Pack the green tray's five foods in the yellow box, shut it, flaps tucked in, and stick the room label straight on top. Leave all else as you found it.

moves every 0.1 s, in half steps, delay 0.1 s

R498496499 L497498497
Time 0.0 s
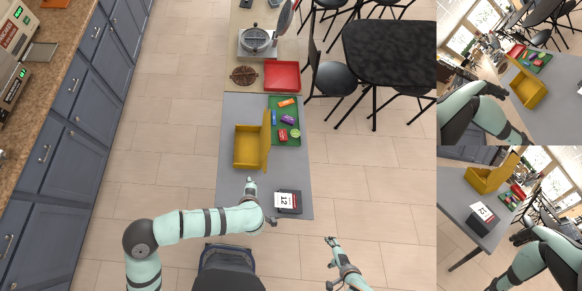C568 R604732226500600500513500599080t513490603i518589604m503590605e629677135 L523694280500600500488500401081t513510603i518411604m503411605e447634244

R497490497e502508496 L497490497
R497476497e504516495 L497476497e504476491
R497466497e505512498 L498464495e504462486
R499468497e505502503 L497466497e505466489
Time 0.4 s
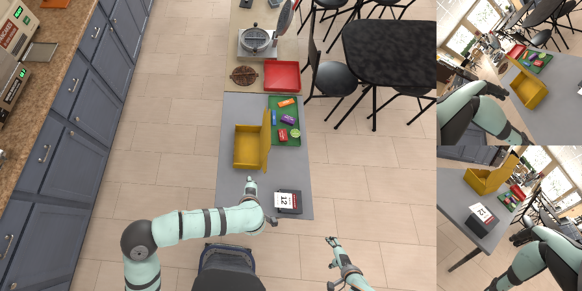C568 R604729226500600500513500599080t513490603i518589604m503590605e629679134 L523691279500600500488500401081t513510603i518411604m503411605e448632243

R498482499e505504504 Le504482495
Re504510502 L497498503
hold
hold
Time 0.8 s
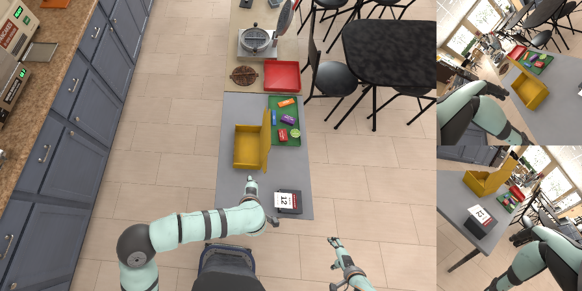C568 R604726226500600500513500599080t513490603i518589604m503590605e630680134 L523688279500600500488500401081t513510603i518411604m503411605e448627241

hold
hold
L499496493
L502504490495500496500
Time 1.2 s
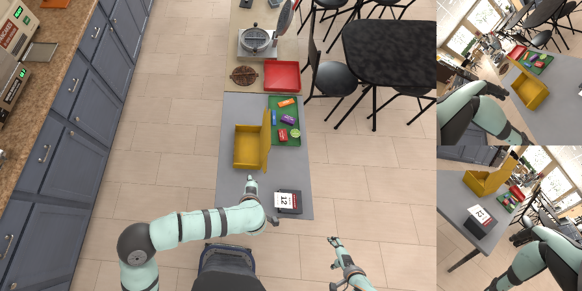C568 R604726226500600500513500599080t513490603i518589604m503590605e630681134 L523688280500600500488500401081t513510603i518411604m503411605e448627241

L508514484485500489500
L513522473476498485500
L518530462466496478500
L525532450456496471500e482542529
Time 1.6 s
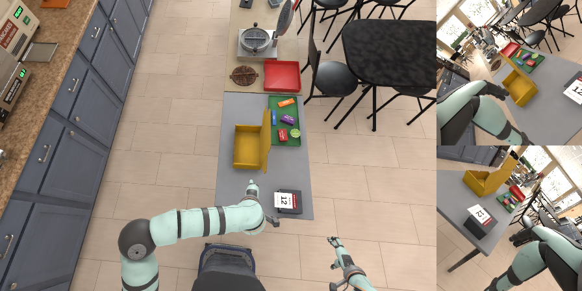C568 R604726226500600500513500599080t513490603i518589604m503590605e630681134 L526692275509599487488488401081t513510603i518411604m503411605e447630244

R497496497 L530528439448492465500e477550531
L534518432440488459500e471562535
L535506428431484455500e467576538
L532486431422480450500e457586535
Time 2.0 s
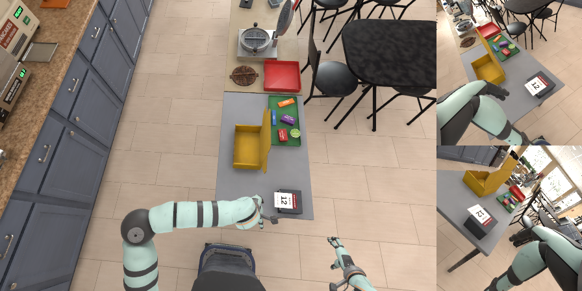C568 R604726226500600500513500599080t513490603i518589604m503590605e630681134 L536698258540574446486447416081t513510603i518411604m503410605e440645253

L527464442413474446500e453598531
L517442459404468445500e443608524
L502424486396464443500e440614514
L481410518390460442500e435622503
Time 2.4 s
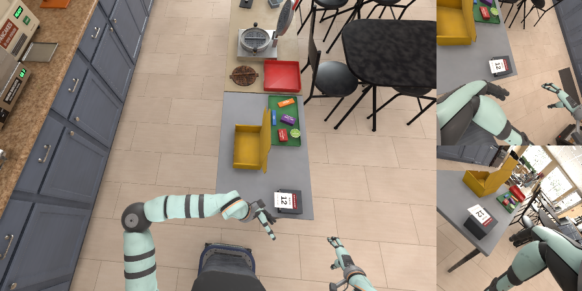C568 R604726226500600500513500599080t513490603i518589604m503590605e630681134 L541687249569515429474414456081t513510603i518411604m503410605e432660257

L456406552385458444500e430626490
L427416587380456444500e426628474
L395434617378454445500e423624458
L364460637373454446500e422620440
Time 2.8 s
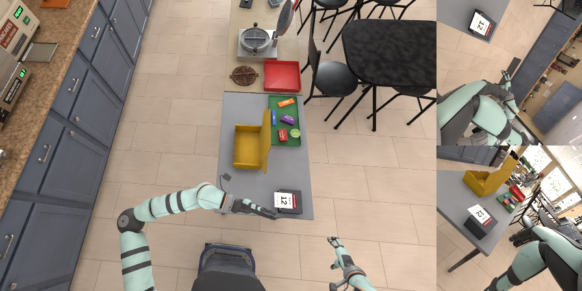C568 R604726226500600500513500599080t513490603i518589604m503590605e630681134 L530666265576440477443420519081t513510603i518411604m503410605e417685255

L336494644373456446500e423614424
L314530641376458445500e425604410
L297564624378460445500
L287592598382462445500
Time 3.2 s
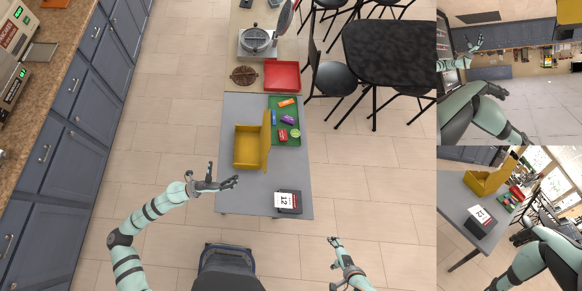C568 R604726226500600500513500599080t513490603i518589604m503590605e630681134 L493667298543436564411483543081t513510603i518411604m503410605e399708240

L285612564387464443500
L292620531394466444500
L307622499401466447500e446522378
L322618470408466451500e454510380
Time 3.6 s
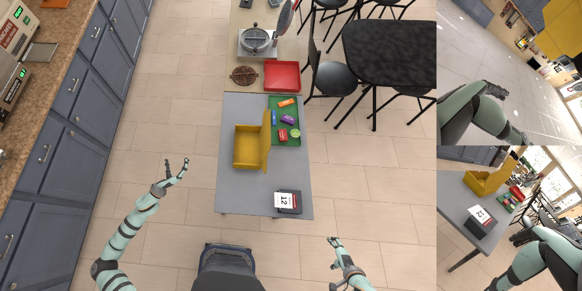C568 R604726226500600500513500599080t513490603i518589604m503590605e630681134 L447694312507499600410544507081t513510603i518411604m503410605e384719215

L339610447416468457500e462496383
L359596433425470463500e466482392
L380578422432474466500e473470401
L399562418439476470500e479464413
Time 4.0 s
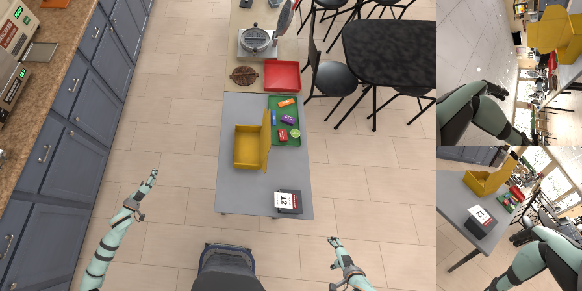C568 R604726226500600500513500599080t513490603i518589604m503590605e630681134 L413719300495556583431558457081t513510603i518411604m503410605e374716189

L418546416444478474500e481454423
L437536418449480476500e485454433
L452524423454484476500e489452444
L466514431459488479500e492454456
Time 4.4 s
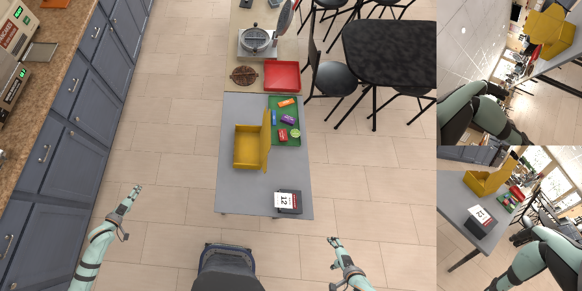C568 R604726226500600500513500599080t513490603i518589604m503590605e630681134 L397730281499585553450546427081t513510603i518411604m503410605e369707172

L476508438466490484500e494454466
L484504449471490487500
L491500458476492489500
L495498469482496492500
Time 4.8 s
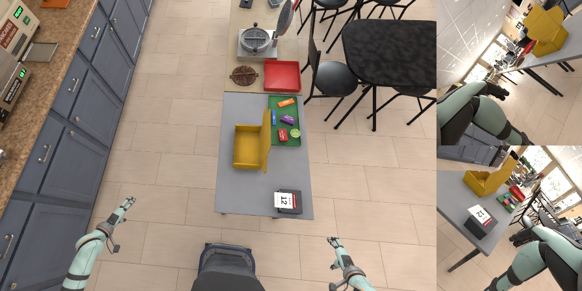C568 R604726226500600500513500599080t513490603i518589604m503590605e630681134 L393732268507595532461532414081t513510603i518411604m503410605e368697164

L497498479487498494500
L499498488493498497500
hold
L499496497
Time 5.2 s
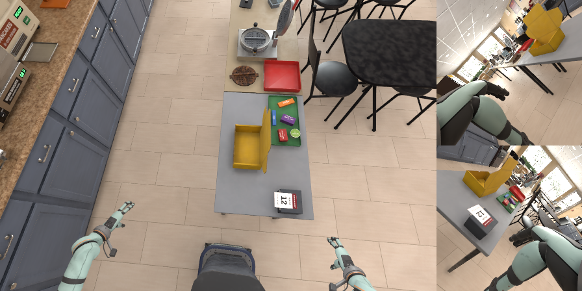C568 R604726226500600500513500599080t513490603i518589604m503590605e630681134 L392732264510597524464526411081t513510603i518411604m503410605e367694162

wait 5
L500496500
hold
hold
hold
R500498500
R501500503500498500500 L501496498
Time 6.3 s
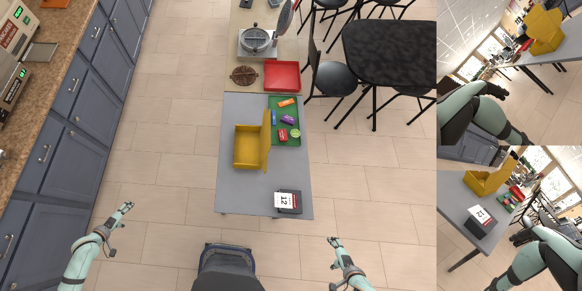C568 R604726226500600500513500599080t513490603i518589604m503590605e630681134 L392732264510597524463526411081t513510603i518411604m503410605e368694161

R504504506499494502500e501514507
R506510511497490503500e505528509
R504516515495486506500e507536519
R501518522494480508500e506544525
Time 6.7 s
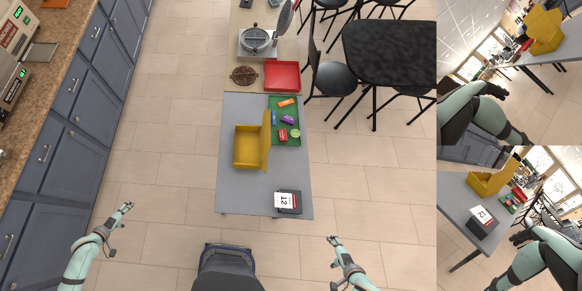C568 R604728227499600498509502600080t513490603i518589604m503590605e631683136 L392732264510597524463526411081t513510603i518411604m503410605e368694161

R497522530496474509500e506548534
R489526537495466511500e508552545
R479524545497460512500e506554562
R469520552501454512500e503552570
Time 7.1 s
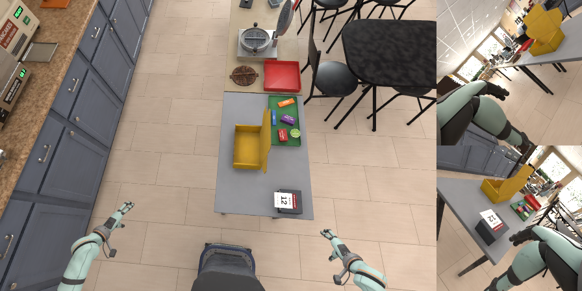C568 R603733233493599493488506599080t513490603i518589604m503590605e632694144 L392732264510597524463526411081t513510603i518411604m503410605e367694161

R460516558505448513500e501548578
R451510563508442512500
R444506564510440511500e495530597
R439496564513440510500e490518597
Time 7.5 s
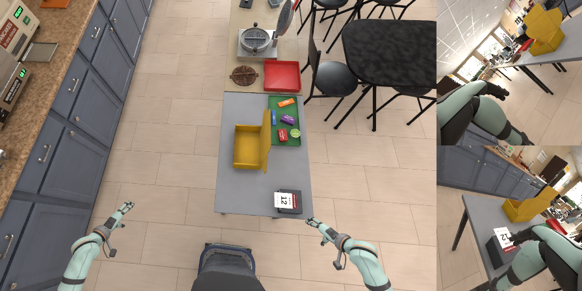C568 R594738246487599491451502587080t513490603i518589604m503590605e633704161 L392732264510597524463526411081t513510603i518411604m503410605e368694161

R438490562516442508500e486510597
R440484558519444507500e486496593
R445478552520448505500e485486585
R450476545518456504500e483482576
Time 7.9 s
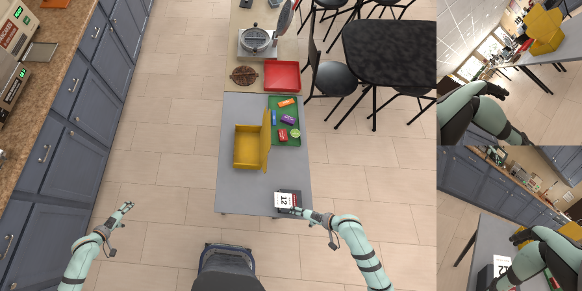C568 R580736262484599495415489552080t513490603i518589604m503590605e629704188 L392732264510597524463526411081t513510603i518411604m503410605e367694161

R458476538516462503500e484480563
R467478529515470500500e485480551
R476482522512478499500e487484538
R485486513506486501500e491486524
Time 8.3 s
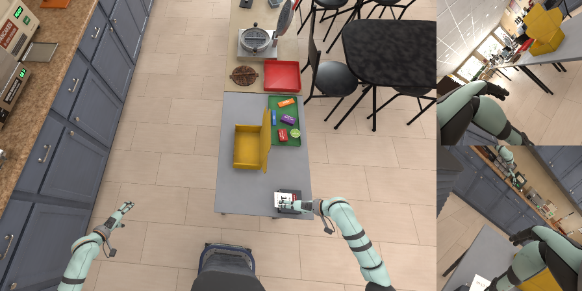C568 R572732270483599501405484528080t513490603i518589604m503590605e627701197 L392732264510597524463526411081t513510603i518411604m503410605e368694161

R494492504504494502500
R498496499
hold
R501498498500500500500
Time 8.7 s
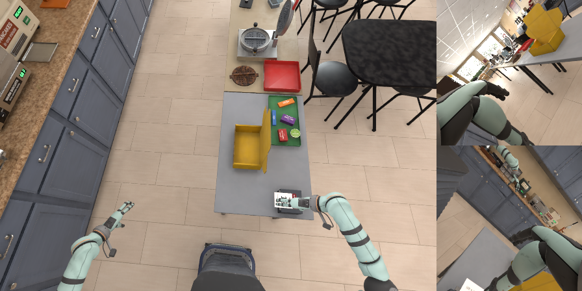C568 R569731272483598504404482521080t513490603i518589604m503590605e626699201 L392732264510597524463526411081t513510603i518411604m503410605e368693161

hold
B500501499
B500503497
B500507493
B501511488
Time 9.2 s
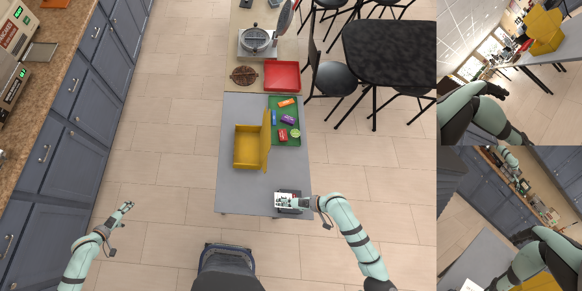C568 R569731272483598504404482521080t513490603i518589604m503590605e625699200 L392732264510597524463526411081t513510603i518411604m503410605e367693162

B501516484
B502520480
B502523476
B502527472
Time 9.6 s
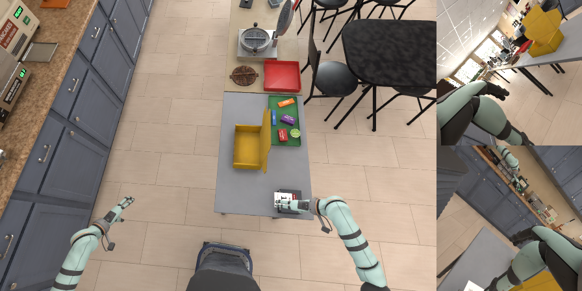C568 R568731269483598504405482526080t513490603i518589604m503590605e620699196 L391731271511597524459526413081t513510603i518411604m503410605e361693169

B503531468
R499496497 B503535464
B503538461
B504542457
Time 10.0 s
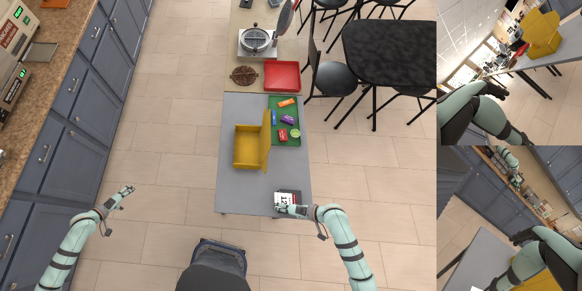C568 R565731265483598506408482535080t513490603i518589604m503590605e610699187 L389731284513597522451526417081t513510603i518411604m503410605e349693186

B505545453
B505548450
B505551448
B506554445
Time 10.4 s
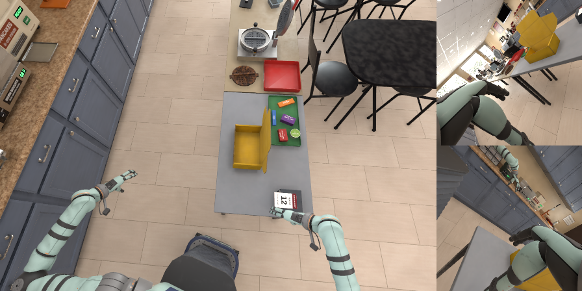C568 R560731260484598508414482548080t513490603i518589604m503590605e594699176 L388732303516597520440526425081t513510603i518411604m503410605e335693212

B507557441
B507560438
B507561436
B507563434
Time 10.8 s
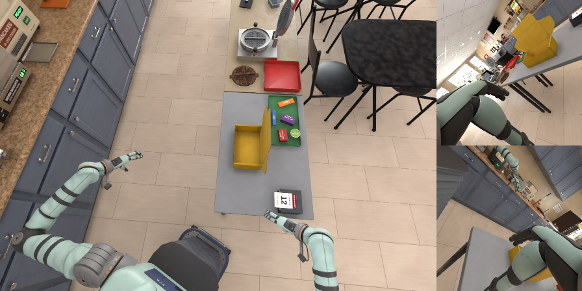C568 R553731254486598511424482562080t513490603i518589604m503590605e571699166 L391731327520597517427526437081t513510603i518411604m503410605e322693247

B508566432
B508568431
B508569428
B509570427
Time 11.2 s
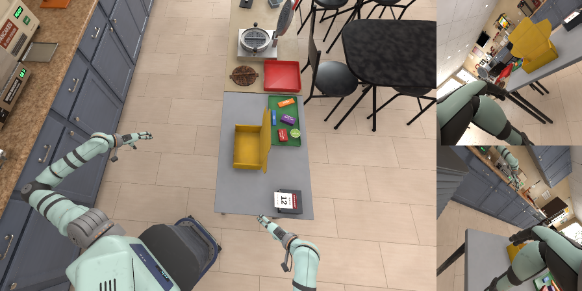C568 R543731249489598514438482577080t513490603i518589604m503590605e542699159 L399731354523597513416526453081t513510603i518411604m503410605e316693290

B509572426
B509573425
B510574423
B510575422
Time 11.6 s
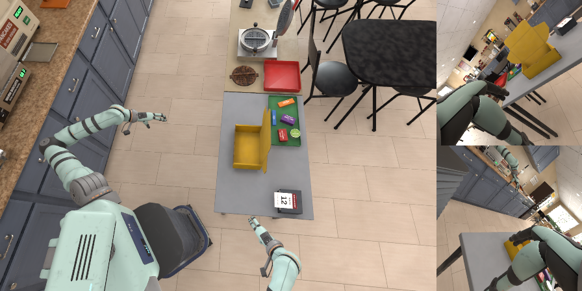C568 R531731246492598516457482589080t513490603i518589604m503590605e510699159 L415732381525597507407526473081t513510603i518411604m503410605e319693337

B509574423
B509575423
B510574423
B510574424
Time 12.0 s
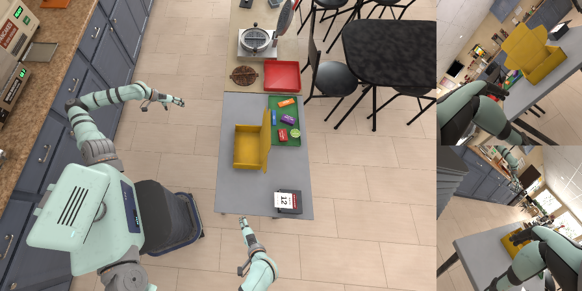C568 R517731247497598517482482597080t513490603i518589604m503590605e470699169 L440732407526597500403526499081t513510603i518411604m503410605e340693395

B510574424
L503498499 B509573424
B509572425
B509571427
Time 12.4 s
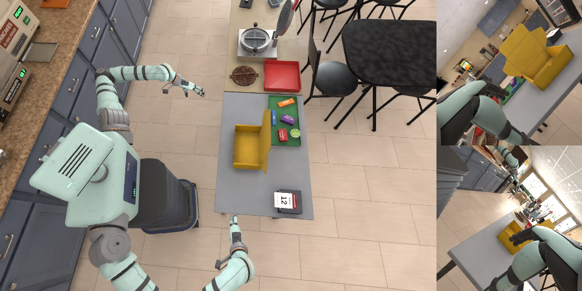C568 R507731249500598518502482598080t513490603i518589604m503590605e448699180 L465732422526597495405526519081t513510603i518411604m503410605e360693426

B509569429
B508567430
B508565432
B508564434
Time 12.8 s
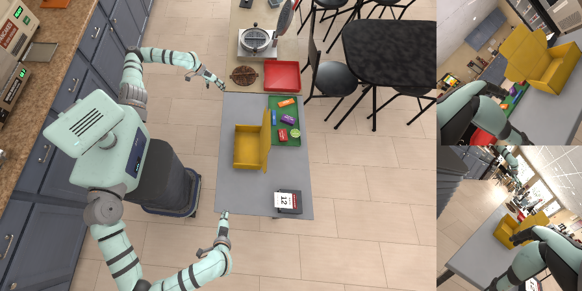C568 R496731255504598517524483596080t513490603i518589604m503590605e424699200 L494732432524597489412526539081t513510603i518411604m503410605e392693459

B507562436
B506559439
B506556442
B506554444
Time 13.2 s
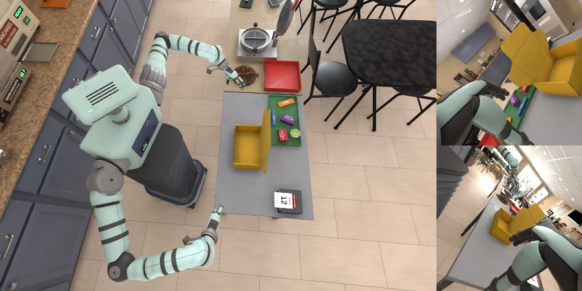C568 R488731261507598516542483589080t513490603i518589604m503590605e407699222 L520732436521597485421526555081t513510603i518411604m503410605e426693482

B506551447
B505548450
B505545454
B504542457
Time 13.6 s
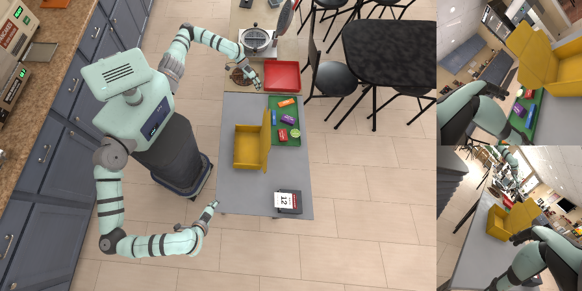C568 R483731267510598514556483581080t513490603i518589604m503590605e396699242 L543732434518597482431526568081t513510603i518411604m503410605e457693496

B503538461
B503534464
B503531468
B502528472
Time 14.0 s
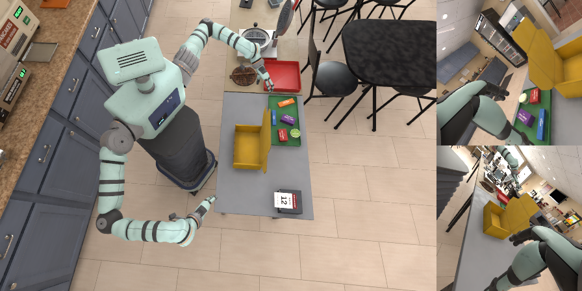C568 R479731273511598513565483574080t513490603i518589604m503590605e390699258 L559732431516597479440526576081t513510603i518411604m503410605e481693503

B502523476
B502519480
B501515484
B501511489
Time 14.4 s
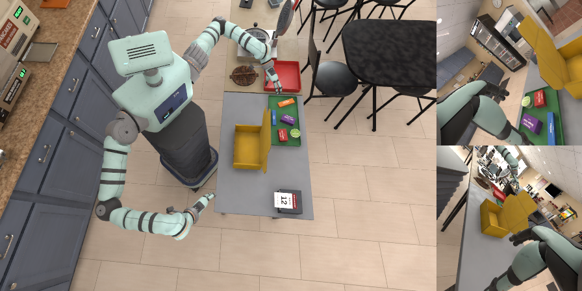C568 R478731276512598512571483568080t513490603i518589604m503590605e387699269 L570732428514597478446526580081t513510603i518411604m503410605e497693505

B501507493
B500504496
hold
hold
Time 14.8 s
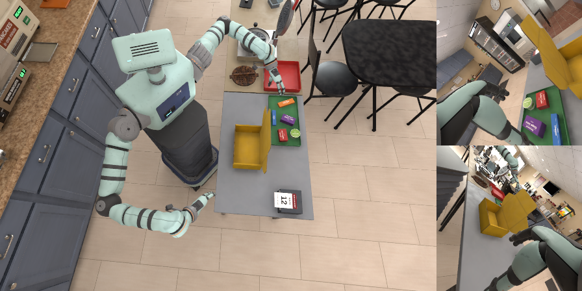C568 R477731277513598512573483567080t513490603i518589604m503590605e386699272 L573732427514597478448526581081t513510603i518411604m503410605e503693506

hold
hold
hold
B502502497
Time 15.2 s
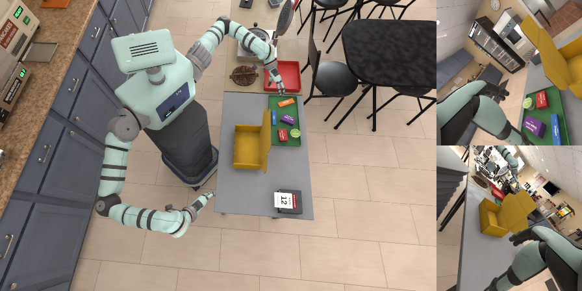C568 R477731277513598512573482567080t513490603i518589604m503590605e386699272 L573732427514597478448526581081t513510603i518411604m503410605e503693506

B509507488
B518513478
B520514476
B512509485
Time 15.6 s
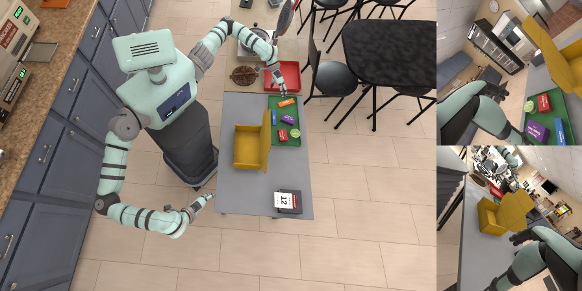C568 R476730275514598511575482564080t513490603i518589604m503590605e387699273 L577731422514596477451527583081t513510603i518411604m503410605e511693503

hold
hold
hold
hold
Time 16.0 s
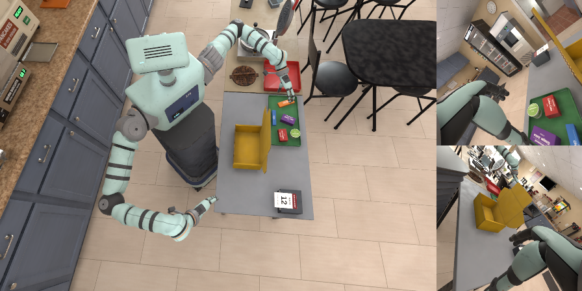C568 R479731273513599511577483562080t513490603i518589604m503590605e387699274 L584732417512597477453526584081t513510603i518411604m503410605e517693500

hold
hold
hold
hold
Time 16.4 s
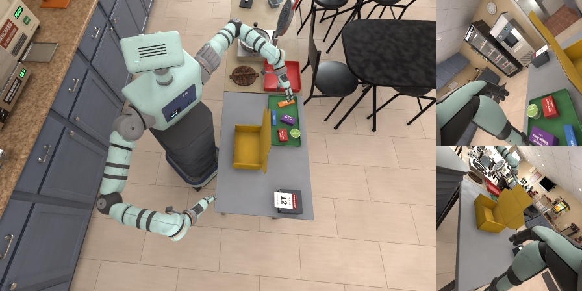C568 R478731273513598511577483562080t513490603i518589604m503590605e387699274 L583732417512597477453526584081t513510603i518411604m503410605e518693500

hold
L502510510t500499500i500501500m500502500
L516530518502502501500t500493501i500507501m500507500
L528550531507504503500t500489501i500512501m500512500
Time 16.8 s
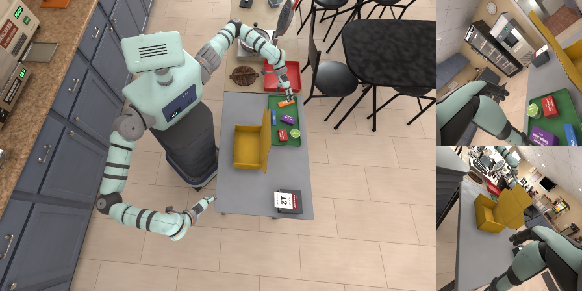C568 R477731274514598511576482562080t513490603i518589604m503590605e387699274 L583733418513597477453526584081t513510603i518411604m503411605e517694500

L536566541511508505500t500492501i500507501m500511500
L541576550515510507500t500494500i500505500m500505500
L544580553516512508500t500496500
L544582553517512506500t500482500i500512500m500505500
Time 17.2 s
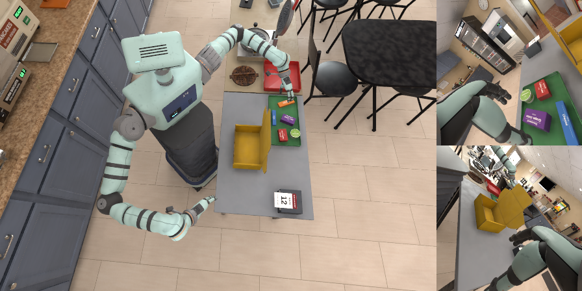C568 R478731273513598511577483562080t513490603i518589604m503590605e387699274 L592750428507599485458516589065t513499605i518422606m503422605e522702495

L543580551517512506500t500498500i500501500m500501500
L538576546515510505500t500502500
L532568539514510504500m500499500
L522554528510506502500
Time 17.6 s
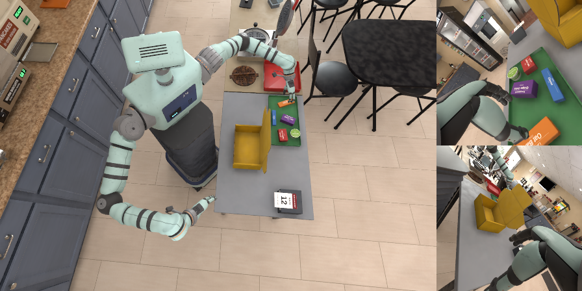C568 R478731273513598511577483562080t513490603i518589604m503590605e387699274 L600766437502600494465506593056t513493605i518426606m503424605e528708489

L510540516506504501500
L503520508
L498504504503500499500
hold
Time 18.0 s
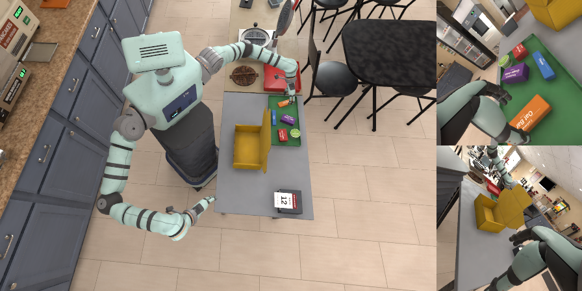C568 R478731273513598511577483562080t513490603i518589604m503590605e387699274 L604776442500600499469501595060t513497605i518424606m503424605e531713484

hold
hold
hold
L503514499500498500500t500496500i500504500m500505500
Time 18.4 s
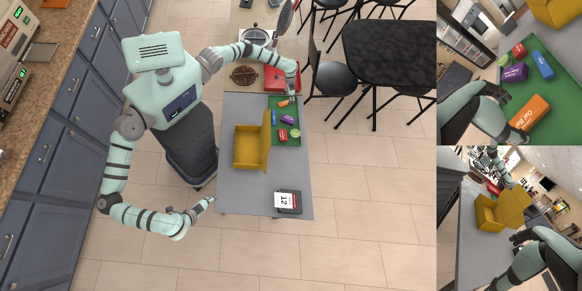C568 R478731273513598511577483562080t513490603i518589604m503590605e387699274 L604776442500600500469500595060t513497605i518424606m503424605e531713484

L505532498
L505536498500498500500i500504500m500505500
L500530500t500496500i500504500m500505500
L497520501i500504500m500505500
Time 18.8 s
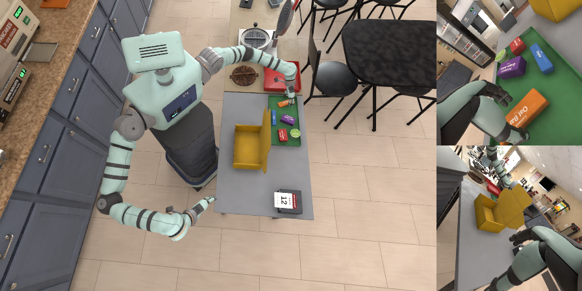C568 R478731273513598511577483562080t513490603i518589604m503590605e387699274 L605783441500600500467500595052t513493605i518428606m504429605e532717480

L497510501t500496500i500504500m500505500
L497504501t500497500i500505500m500505500
Lt500496500i500505500m500505500
Lt500496500i500505500m500505500
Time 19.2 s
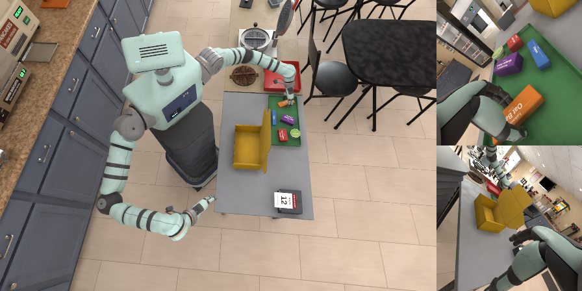C568 R478731273513598511577483562080t513490603i518589604m503590605e387699274 L605785441500600500467500595043t513489605i518433606m504435605e532719479

Lt500496500i500506500m500505500
Lt500496500i500506500m500505500
Lt500495500i500506500m500505500
Lt500499500i500501500m500501500
